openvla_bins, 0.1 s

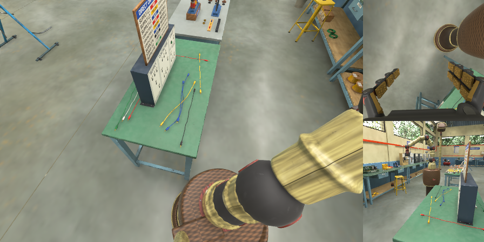R 613 71 647, 0 53 85, -96 24 -15, 132. Base. Head -17 58. Camera 989, 0 -53 -85

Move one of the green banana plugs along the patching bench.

129 132 134 128 128 128 255 128 128 128 128 128
